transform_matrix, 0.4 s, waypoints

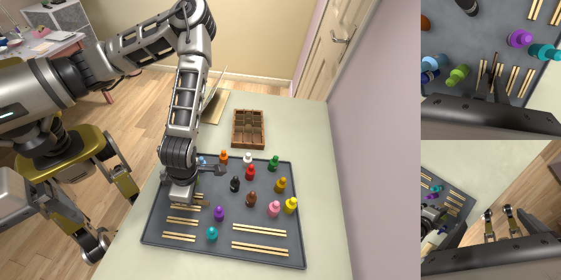R 403 16 267, 0 0 -100, 0 -100 0, 110. L 391 268 49, -1 0 -100, 67 -74 -1, 14. Base. Camera 623 184 560, -54 38 -75, 62 79 -4
right matrix: 1.000 0.000 0.000 0.403 0.000 -1.000 0.001 0.016 0.000 -0.001 -1.000 0.267; gripper: 0.110
left matrix: 0.745 0.667 -0.006 0.391 0.667 -0.745 0.002 0.268 -0.003 -0.005 -1.000 0.049; gripper: 0.014
base: 0.000 0.000 0.000

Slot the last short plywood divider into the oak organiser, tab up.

left matrix: 0.745 0.667 -0.005 0.391 0.667 -0.745 0.002 0.268 -0.003 -0.005 -1.000 0.043
